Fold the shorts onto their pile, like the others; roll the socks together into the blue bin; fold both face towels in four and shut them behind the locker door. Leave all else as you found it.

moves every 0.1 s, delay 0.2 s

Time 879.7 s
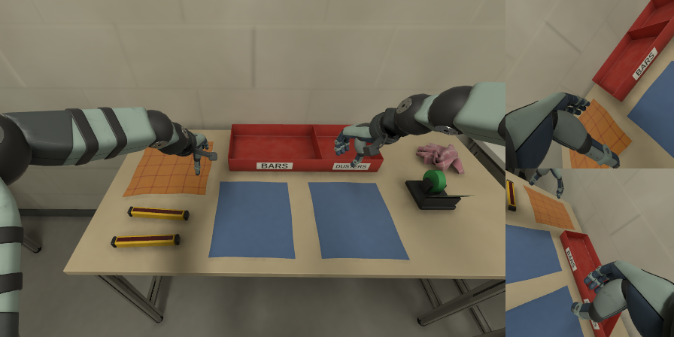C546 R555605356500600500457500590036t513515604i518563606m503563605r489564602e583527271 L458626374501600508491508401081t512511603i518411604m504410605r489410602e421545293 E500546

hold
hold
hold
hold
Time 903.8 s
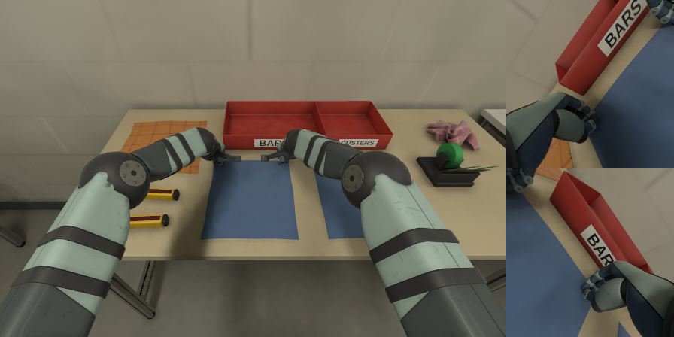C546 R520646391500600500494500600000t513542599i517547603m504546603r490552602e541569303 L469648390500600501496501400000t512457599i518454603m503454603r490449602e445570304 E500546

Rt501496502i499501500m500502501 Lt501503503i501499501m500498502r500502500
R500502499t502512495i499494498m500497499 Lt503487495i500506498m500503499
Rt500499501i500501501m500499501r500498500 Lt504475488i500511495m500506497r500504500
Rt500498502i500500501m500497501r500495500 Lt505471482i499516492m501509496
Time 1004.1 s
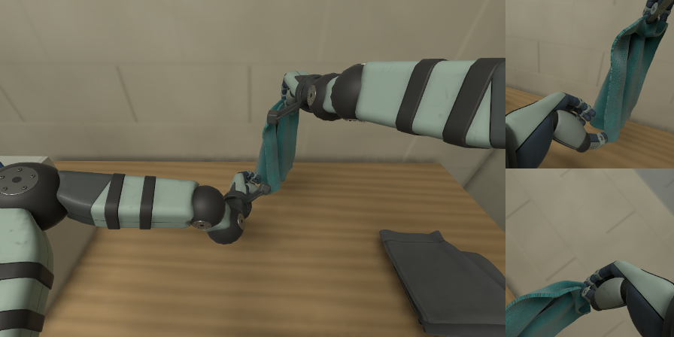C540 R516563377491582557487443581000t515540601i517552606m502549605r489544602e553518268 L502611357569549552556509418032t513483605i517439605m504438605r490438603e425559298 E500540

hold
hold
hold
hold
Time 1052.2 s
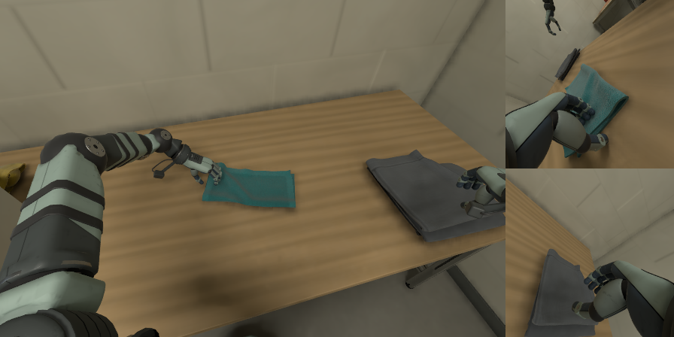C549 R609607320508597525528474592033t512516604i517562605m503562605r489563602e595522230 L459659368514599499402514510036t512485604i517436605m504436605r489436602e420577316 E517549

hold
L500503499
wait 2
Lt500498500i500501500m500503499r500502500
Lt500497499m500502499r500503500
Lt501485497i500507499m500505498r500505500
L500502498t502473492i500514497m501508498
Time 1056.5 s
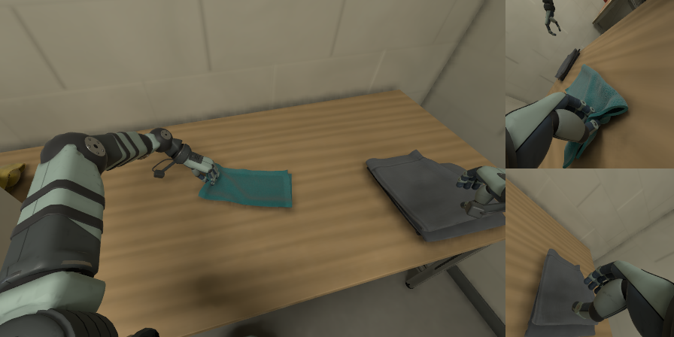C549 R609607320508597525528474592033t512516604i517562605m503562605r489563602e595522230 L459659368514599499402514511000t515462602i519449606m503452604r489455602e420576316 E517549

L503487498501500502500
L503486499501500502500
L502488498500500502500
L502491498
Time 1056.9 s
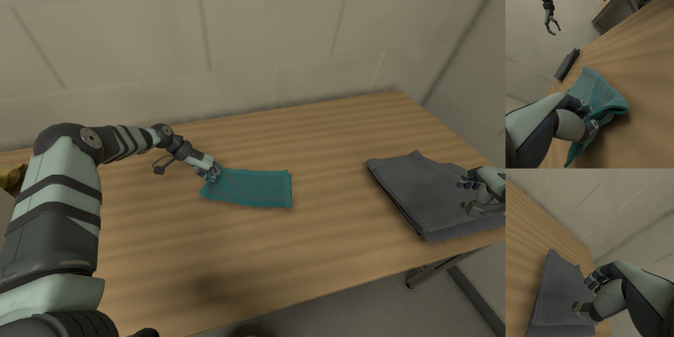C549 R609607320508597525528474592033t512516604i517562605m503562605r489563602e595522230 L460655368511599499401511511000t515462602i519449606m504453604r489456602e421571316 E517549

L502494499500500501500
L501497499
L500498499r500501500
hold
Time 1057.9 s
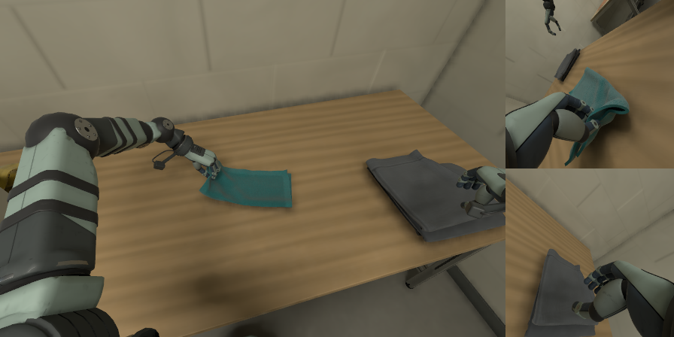C549 R609607320508597525528474592033t512516604i517562605m503562605r489563602e595522230 L461650368509600499401509511000t515462602i519449606m504453604r489457602e422566315 E517549

L512482497500500502500
L513482497500500502500
L515483498500499502500m500510496
L516483498
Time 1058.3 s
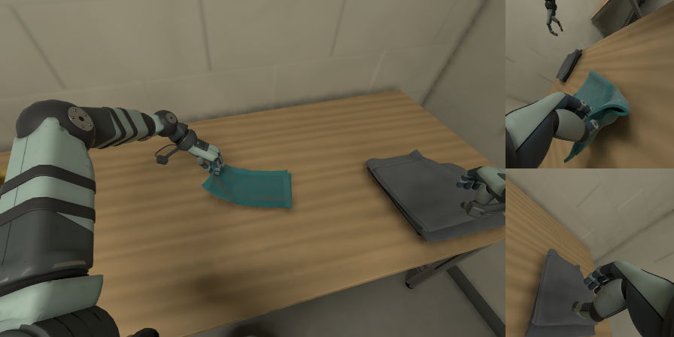C549 R609607320508597525528474592033t512516604i517562605m503562605r489563602e595522230 L465644367507600499401507510000t515462602i519449606m504453604r489457602e424559315 E517549

L518484497500499500500e504491498
L519485497t503471482i497524489m500510495
L519487497500499500500
L520490497500499500500
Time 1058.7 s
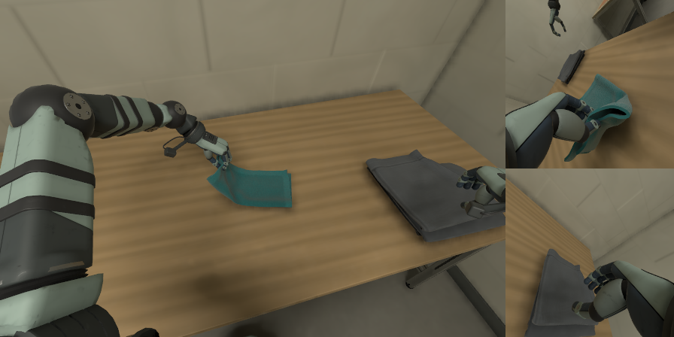C549 R609607320508597525528474592033t512516604i517562605m503562605r489563602e595522230 L472637367505600500401505509000t515462602i519449606m504453605r489457602e426553314 E517549

L522493497500499500500t503470481i497525488r500501500
L522495497500499500500
L522496497500499500500
L523497496500498500500
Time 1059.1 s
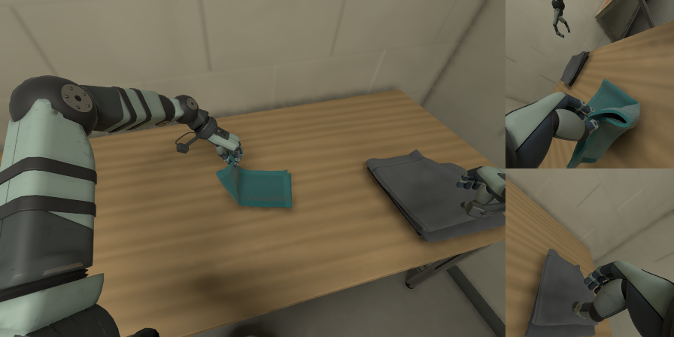C549 R609607320508597525528474592033t512516604i517562605m503562605r489563602e595522230 L481633366505600499400505507000t515462602i519449606m503454605r489457602e430550314 E517549

L522499496
L521502497
L521506498501499499500
L521509497
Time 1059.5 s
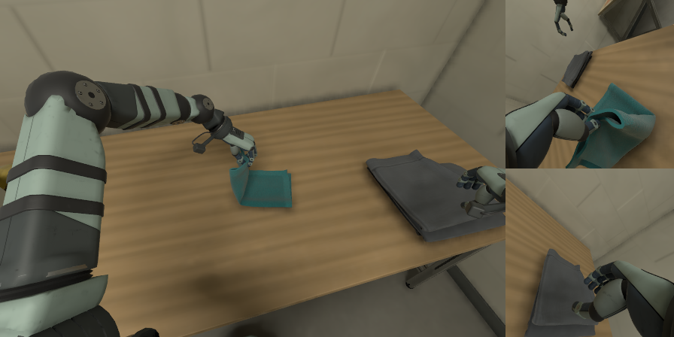C549 R609607320508597525528474592033t512516604i517562605m503562605r489563602e595522230 L491632365505600499400505505000t515462602i519448606m503453605r489458602e435549314 E517549

L519511497500499500500
L519512497500499500500
L518513497
L518513498500499500500
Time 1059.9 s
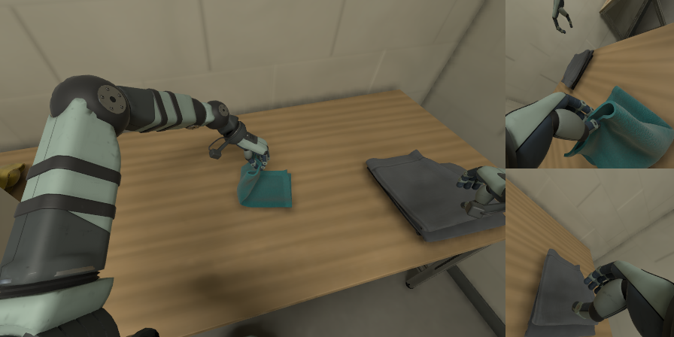C549 R609607320508597525528474592033t512516604i517562605m503562605r489563602e594522230 L500636364505600500400505504000t515462602i519448606m503453605r489458602e441552316 E517549

L517513498
L516514497500499500500
L514514498
L512513498501499499500
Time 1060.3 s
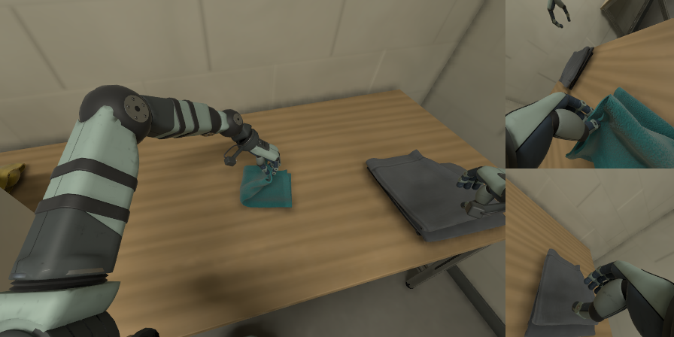C549 R609607320508597525528474592033t512516604i517562605m503562605r489563602e594522230 L508642363505600499400505503000t515462602i519448606m503453605r489458602e447557317 E517549

L509510498
L505507498
L502504499
hold
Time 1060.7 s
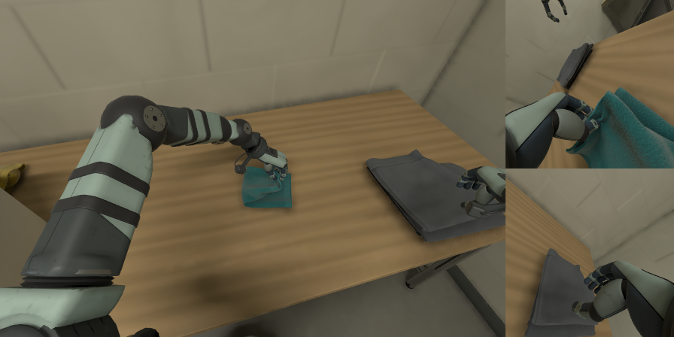C549 R609607320508597525528474592033t512516604i517562605m503562605r489563602e594522230 L514648363506600500400506502000t515462602i519448606m503453605r489458602e451561318 E517549

L499499499
hold
hold
hold
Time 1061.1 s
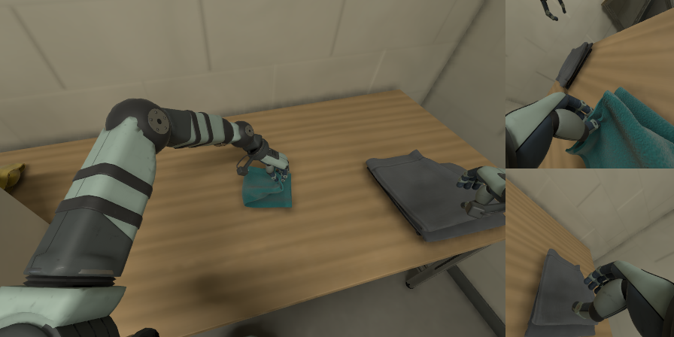C549 R609607320508597525528474592033t512516604i517562605m503562605r489563602e594522230 L515649363506600500400506502000t515462602i519448606m503453605r489458602e451562319 E517549

hold
L498499500
hold
L499499499
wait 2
L500501498500499501500
L502503498
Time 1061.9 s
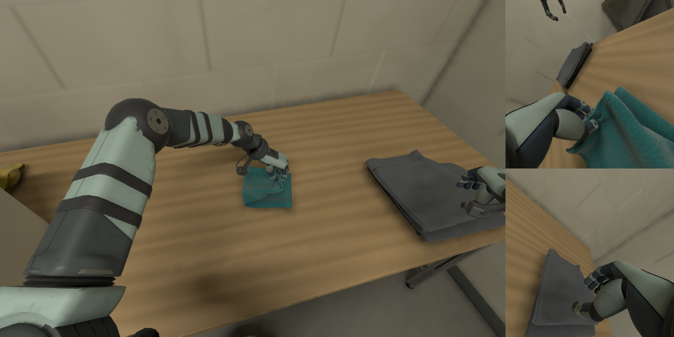C549 R609607320508597525528474592033t512516604i517562605m503562605r489563602e594522230 L514649363506600500400506501000t515462602i519448606m503453605r489458602e451562319 E517549

L504505497500500502500
L506507497500500502500
L506508497500500502500
L505508497500500502500
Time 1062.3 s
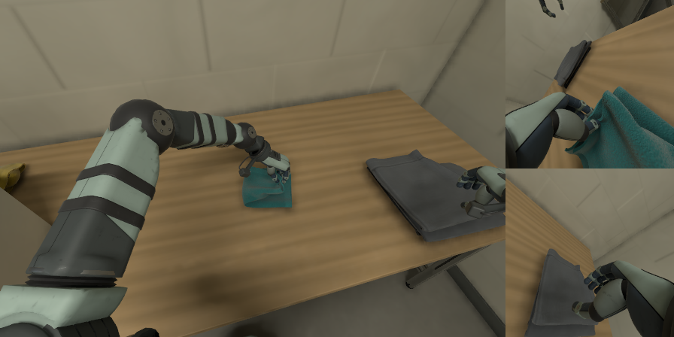C549 R609607320508597525528474592033t512516604i517562605m503562605r489563602e594522230 L516651362503600500400503501000t515462602i519449606m503453605r489458602e453563319 E517549

L504506497500500502500
L503504498
L501502498
hold
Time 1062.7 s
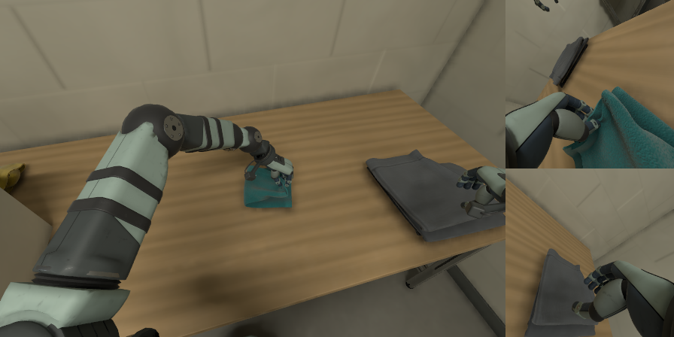C549 R609607320508597525528474592033t512516604i517562605m503562605r489563602e594522230 L518654362501600500400501501000t515462602i519449606m503453605r489458602e456565319 E517549

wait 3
L500499499t503472483i497524489
Lt501484492i498517494m501505498r500497500
L501499499t498501500i498507498m501500500r500494500
L502499499t498508502i499503499m501498500r500494500
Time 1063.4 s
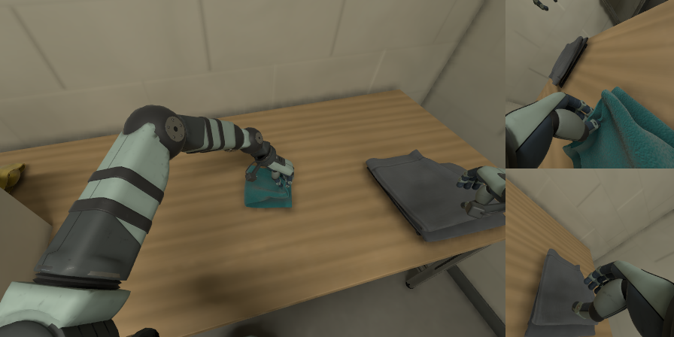C549 R609607320508597525528474592033t512516604i517562605m503562605r489563602e594522230 L518655361501600500400501501000t515462603i519448606m503453605r489458602e457565319 E517549

L502499499t497512502i499500499m500495500r500492500
L502499499t497509502i499503499m500498500r500498500
L502499499t498509500i499498499m500496500r500496500
L503499499t500502500i500499500m500499500r500499500
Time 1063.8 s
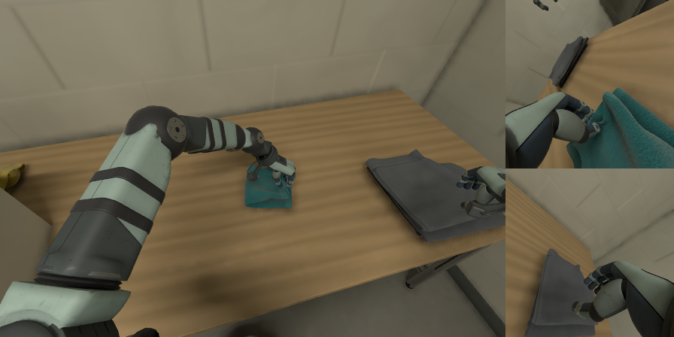C549 R609607320508597525528474592033t512516604i517562605m503562605r489563602e594522230 L519654362500600500400500501008t513471604i518450605m503450605r489450602e458566318 E517549

L503498499t501503500i500495500m500496500r500495500
L503498499t501500500i500497500m500498500r500498500
L503498499500500499500t500503500i500495500m500495500r500495500
L503499499t500501500i500499500m500499500r500499500
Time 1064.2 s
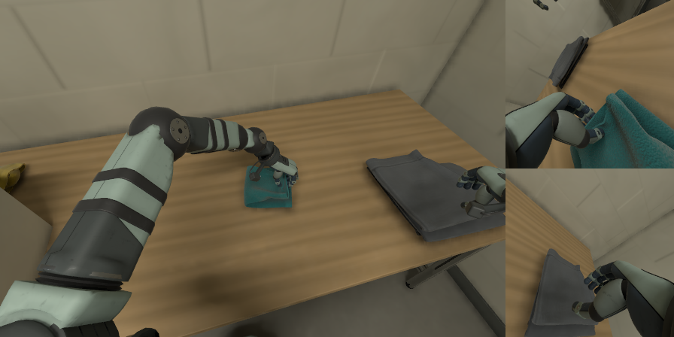C549 R609607320508597525528474592033t512516604i517562605m503562605r489563602e594522230 L521654361500600500400500501015t512475605i518448605m503448605r489448602e459566318 E517549

L503499499t500504500i500496500m500496500r500496500
L503499499500500499500t500501500i500499500m500499500r500499500
L503499499t500504500i500495500m500496500r500495500
L502498499t500501500i500499500m500499500r500499500
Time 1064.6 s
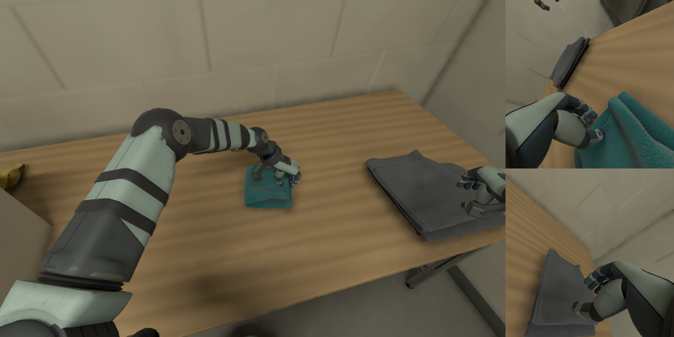C549 R609607320508597525528474592033t512516604i517562605m503562605r489563602e594522230 L523654361501600500400501501020t512477605i517445605m503444605r489444602e459566318 E517549

L502498499t500504500i500496500m500496500r500496500
L502498499500500499500t500501500i500499500m500499500r500499500
L501498499t500504500i500496500m500496500r500496500
L500498499t500501500i500499500m500499500r500499500
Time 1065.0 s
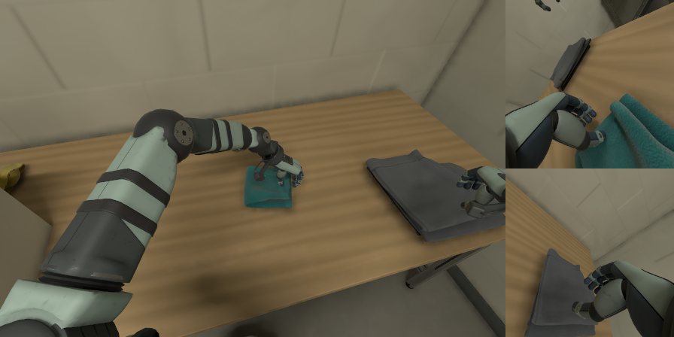C549 R609607320508597525528474592033t512516604i517562605m503562605r489563602e594522230 L524654361502600500400502501026t512480605i517441605m503441605r489441602e460567318 E517549

L499496499501500499500t500504500i500496500m500496500r500496500
L499494499501500498500t500507500i500494500m500494500r500494500
L499488499500500497500t500510500i500491500m500491500r500491500
L499483499500500497500t500501500i500501500m500501500r501500500
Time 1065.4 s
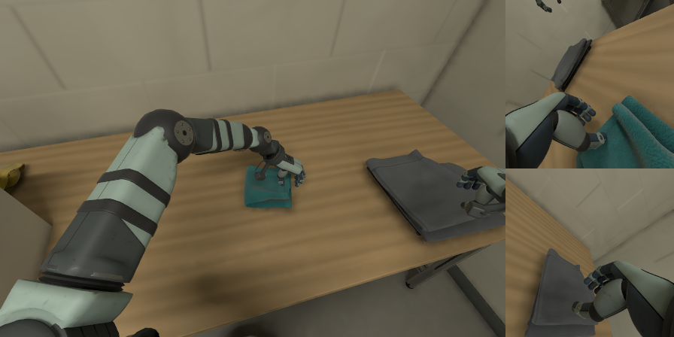C549 R609607320508597525528474592033t512516604i517562605m503562605r489563602e594522230 L525653361503600500400503501032t512482605i518438605m503438605r489438602e460566318 E517549

L498483499500500497500t501501500i500499500m500499500r500499500
L497485499500500497500t501501500i500499500m500499500r500499500
L495487499500500497500t500506500i500494500m500493500r500494500
L493487499500500497500t500501500i500499500m500499500r500499500
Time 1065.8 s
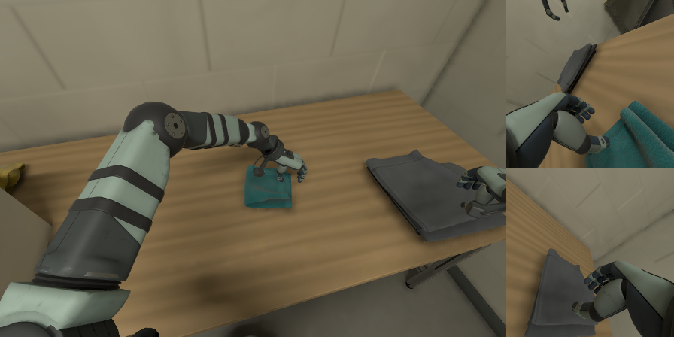C549 R609607320508597525528474592033t512516604i517562605m503562605r489563602e594522230 L525647362507600500400507501041t512488605i518434605m503434605r490433602e457563318 E517549

L490487499t500503500i500497500m500497500r500498500
L488488499500500498500i500499500m500499500r500499500
L486489499500500497500
L485490499500500497500t500500499
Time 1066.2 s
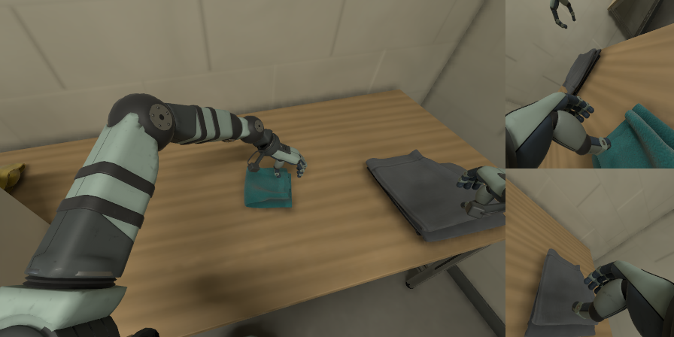C549 R609607320508597525528474592033t512516604i517562605m503562605r489563602e594522230 L523642361511599500401511501048t513491605i518431605m503430605r490430602e453559318 E517549

L484491499500500497500
L485493499t500499500m500501500
L488494499500500498500
L491496499
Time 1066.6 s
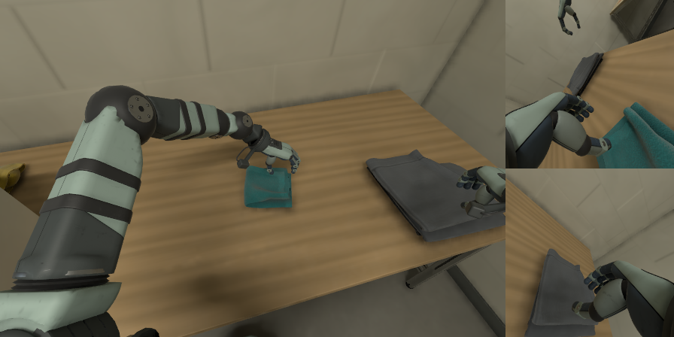C549 R609607320508597525528474592033t512516604i517562605m503562605r489563602e594522230 L517638361515599500401515500050t513492604i518429605m503429605r489428602e447556317 E517549

L495498499
hold
hold
hold
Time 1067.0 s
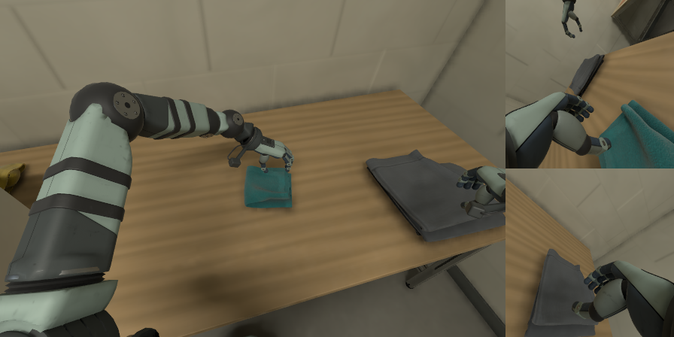C549 R609607320508597525528474592033t512516604i517562605m503562605r489563602e595522230 L513636362517599500401517501050t513492605i518429605m503430605r490428602e444555317 E517549

hold
L493500499500500497500r500501500
L487500499500500494500
L480502500500500491500i500501500m500501500e475515502
L476504501500501489500t500499500i500502500r500502500
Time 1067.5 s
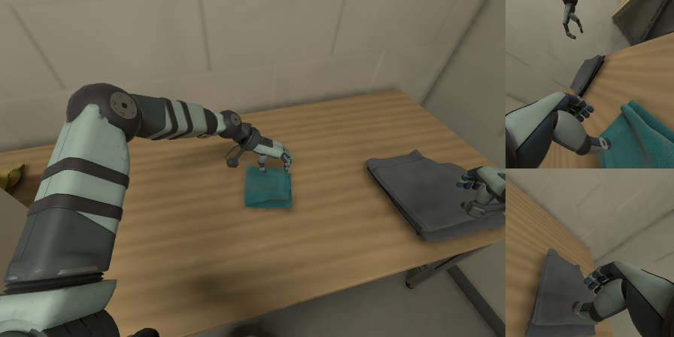C549 R609607320508597525528474592033t512516604i517562605m503562605r489563602e594522230 L511636362520598500402520500050t513492605i518429605m503430605r490429602e442555317 E517549

R499499499 L473506501499502487500t500494500i500503500m500502500
L473509500500501486500t500499500i500501500
L475512500500500486500t500496500i500503500m500502500r500501500
L477513500500501487500t500489498i500507499m500504499r500502500
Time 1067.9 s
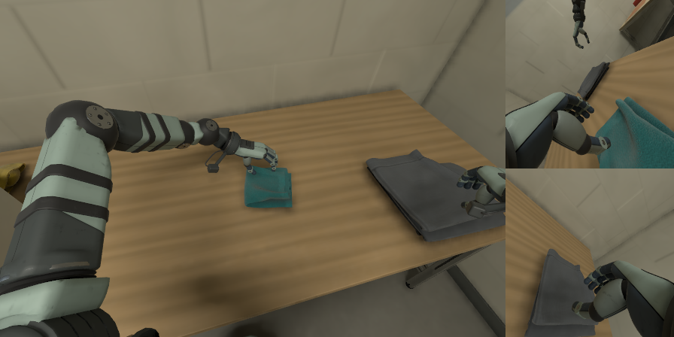C549 R609607320508597525528474592033t512516604i517562605m503562605r489563602e595522230 L501639362539592499408539502045t513489605i518431605m503431605r490431602e428565317 E517549

L480516500500501488500t500498500i500501500m500501500
L484518499500500490500t500502500i500499500m500501500
L488515498500500492500
L492511498500500494500i500499500
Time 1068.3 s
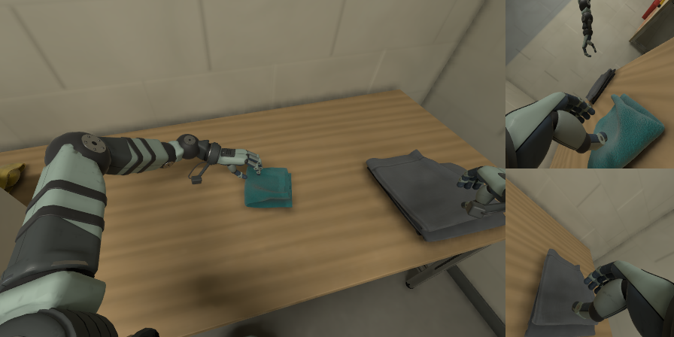C549 R609607320508597525528474592033t512516604i517562605m503562605r489563602e595522230 L493644363553585499415553502037t513483604i518435605m503433605r490432602e422577316 E517549

L496506499
hold
hold
hold
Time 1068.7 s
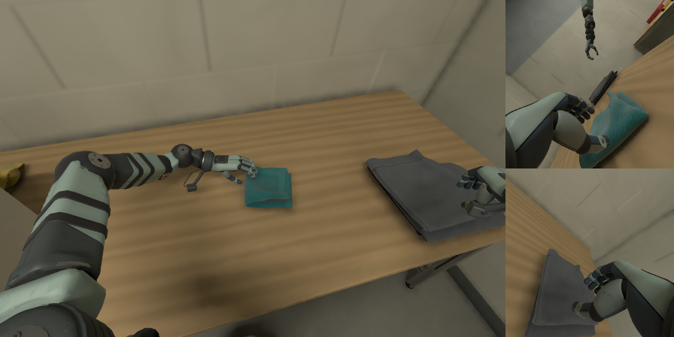C549 R609607320508597525528474592033t512516604i517562605m503562605r489563602e595522230 L490648363559581499419559502042t513488604i518433605m503433605r490432602e420587315 E517549

hold
hold
L501499498
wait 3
L500500499
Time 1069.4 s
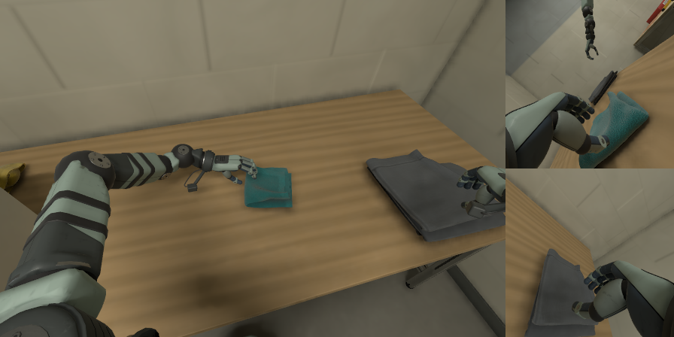C549 R609607320508597525528474592033t512516604i517562605m503562605r489563602e595522230 L491648362559581499419559502042t513488604i518433605m503433605r490432602e420586315 E517549

L499502499
L498504498
L498505498
L498506498
L499506499
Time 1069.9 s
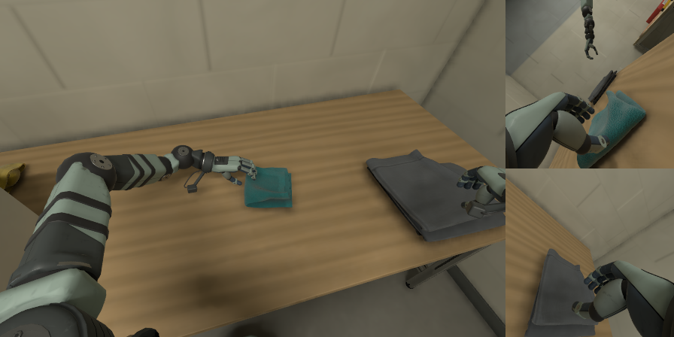C549 R609607320508597525528474592033t512516604i517562605m503562605r489563602e595522230 L490650362559581499419559502042t513488604i518433605m503433605r490432602e420588315 E517549

L500506499
L500507498
L500506499
L501505499
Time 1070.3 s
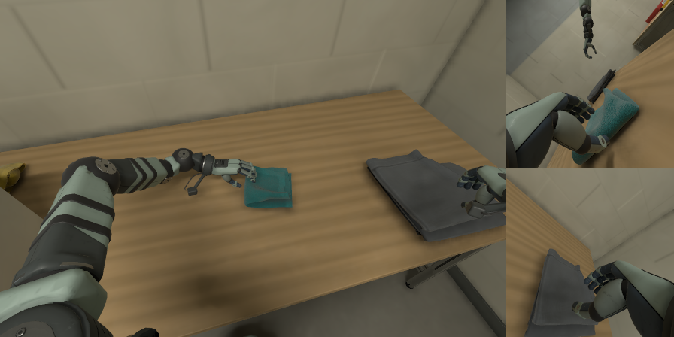C549 R609607320508597525528474592033t512516604i517562605m503562605r489563602e595522230 L490653362559581499419559502042t513488604i518433605m503433605r490432602e421590315 E517549

L502504498
L502502499
hold
hold
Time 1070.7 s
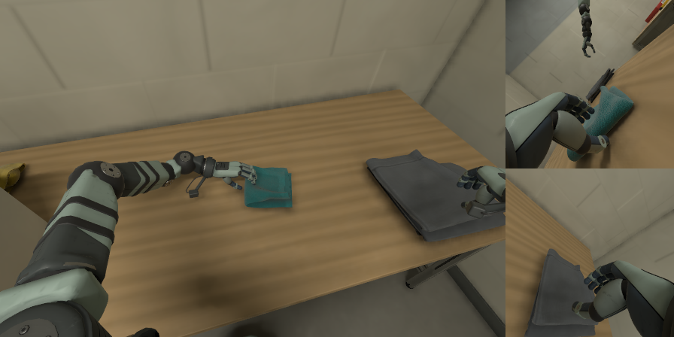C549 R609607320508597525528474592033t512516604i517562605m503562605r489563602e595522230 L491656362559581499419559502042t513488604i518433605m503433605r490432602e422593315 E517549

hold
L501500498t500499500i500501500r500502500
Lt500492499i500504500m500502500r500504500
L502501498t500499500i500501500m500501500r500501500
L502500499t500497500i500504500m500505500r500503500
L502500499t500494500i500504500m500502500r500506500
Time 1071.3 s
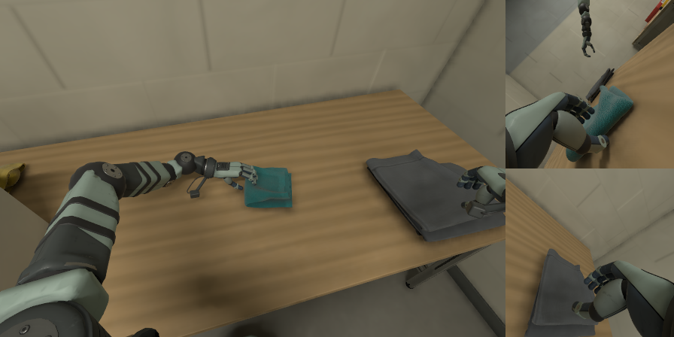C549 R609607320508597525528474592033t512516604i517562605m503562605r489563602e595522230 L491656362559581499419559502037t513485604i518435605m503434605r490435602e423594315 E517549

L502500499t501483497i500509499m500505499
L502500499t500499500i500501500m500502500r500501500
L502500499t500501500i500503500m500505500r500502500
L502500498t500493498i500506499m500503499r500504500
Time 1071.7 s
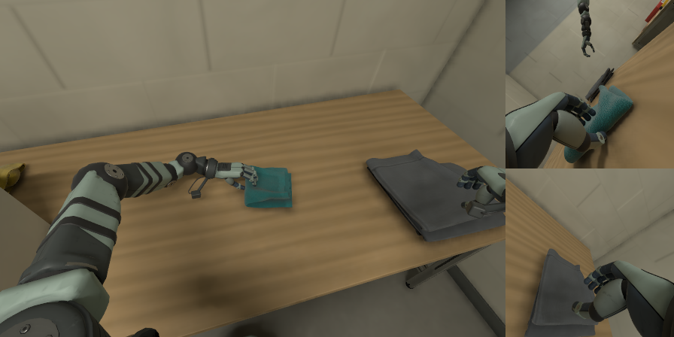C549 R609607320508597525528474592033t512516604i517562605m503562605r489563602e595522230 L492657362559581499419559502028t513479604i518440605m503437605r490440602e423594315 E517549

L502500498t502476492i500515496m500507498
L502500499t504465484i499520493m500509497r500504500
L502500499i499517493m500509497r500504500
L502501499t504477488i499517494m500508498r500504500
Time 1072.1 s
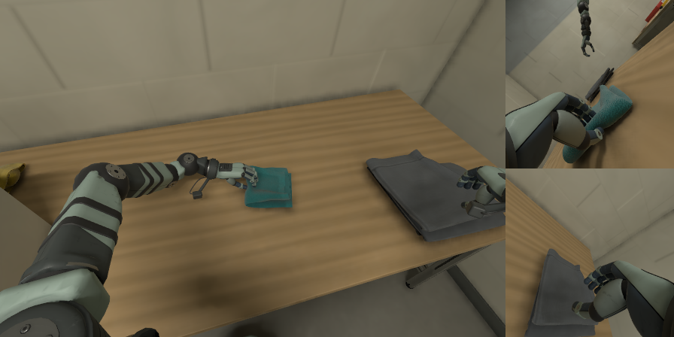C549 R609607320508597525528474592033t512516604i517562605m503562605r489563602e595522230 L493657362559581499419559502013t513470602i518446604m503443604r490443602e424594315 E517549

L502501499r500504500
L502500498t505477487i500519493m501508498r500503500
L502500498t504479488r500504500
Lt503483492i500516495m501507498
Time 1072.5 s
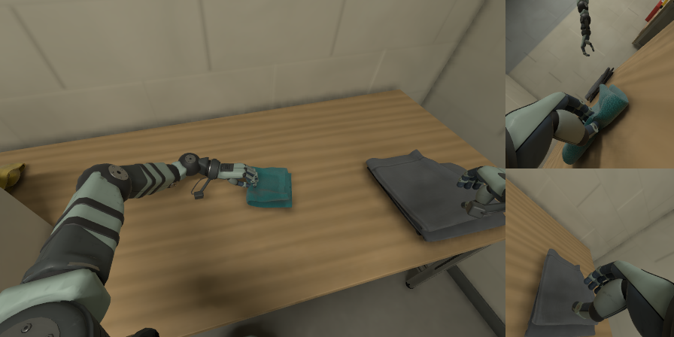C549 R609607320508597525528474592033t512516604i517562605m503562605r489563602e595522230 L494658363559581499419559502004t512463601i517447604m503446604r490447602e425595315 E517549

Lt502489496i500512497m500505499r500503500
Lt502487495i500513496m500506498
Lt504477488i499519493m500509497r500503500
Lt504475485i499521491m500510496
Lt504473483i498522490m500511495
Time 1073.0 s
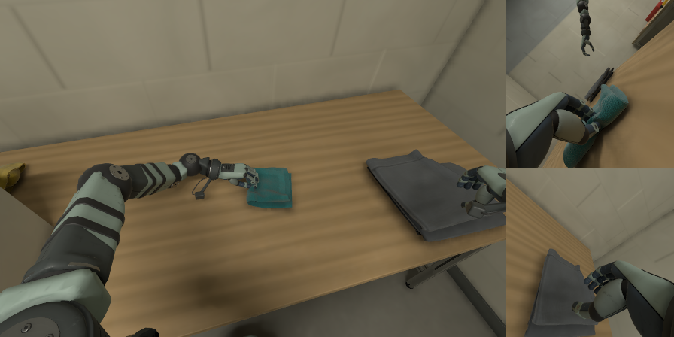C549 R609607320508597525528474592033t512516604i517562605m503562605r489563602e595522230 L494658362559581499419559502004t513464602i518448605m504447605r490451603e425595315 E517549

Lt505472483
Lr500502499
Li498522490m501511496
Lr500502499
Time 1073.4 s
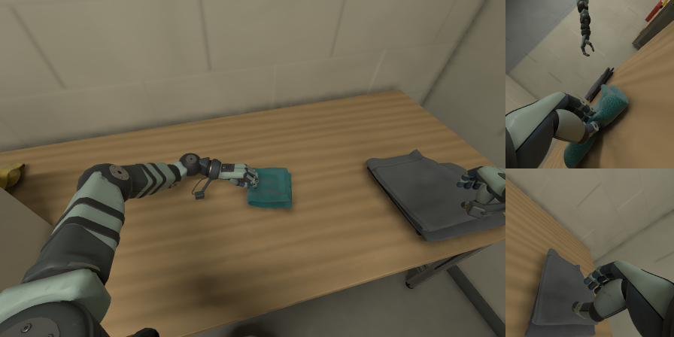C549 R609607320508597525528474592033t512516604i517562605m503562605r489563602e595522230 L494658362559581499419559502002t514463602i520449605m503449604r489452603e425595315 E517549

Li497523490
Lt504472482r500502500
L500500499i500524489
Lt505471482m501510495r500502500
hold
L500499499
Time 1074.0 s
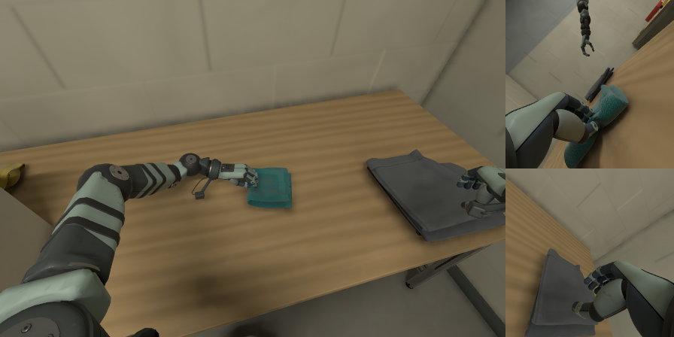C549 R609607320508597525528474592033t512516604i517562605m503562605r489563602e595522230 L494658362559581499419559502001t513463602i517448606m502450605r489454603e425595315 E517549

L501496499m502511495
L501491499
L502486499
L503481498
L504477498
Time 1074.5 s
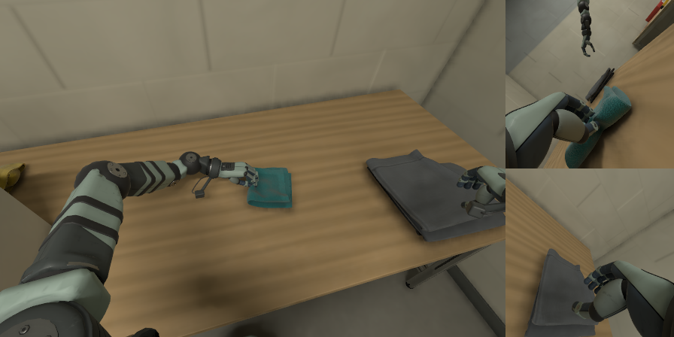C549 R609607320508597525528474592033t512516604i517562605m503562605r489563602e595522230 L495655362559581499419559502001t513463602i517448606m503450605r489454603e424593315 E517549

L504476499
L506476499500500501500
L508477498
L510477498500500501500
